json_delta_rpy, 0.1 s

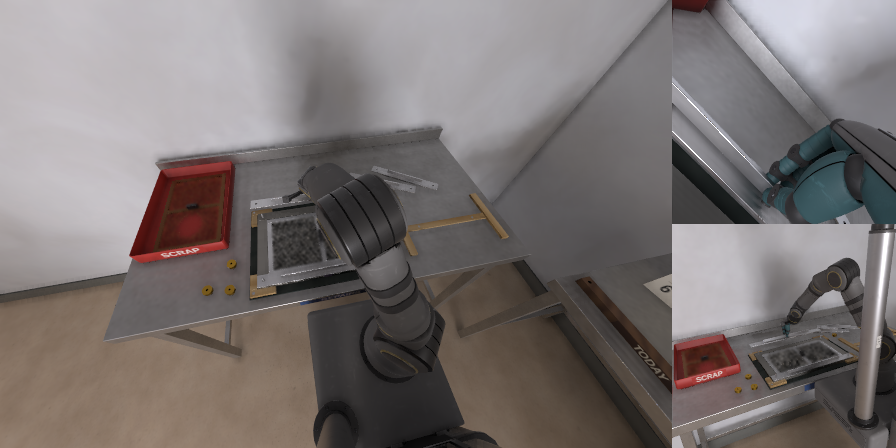R 547 128 69, 14 -1 -99, 99 0 14, 0, tips 13 34 103, 20 43 106, 5 44 105. Base. Head -12 54. Camera 11 144 629, 57 -12 -81, -20 -98 0

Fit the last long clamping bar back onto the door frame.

{"arm": {"position": {"x": -3.9, "y": -1.5, "z": -3.3}, "rotation": {"roll": 0.0, "pitch": -0.4, "yaw": 0.0}}}
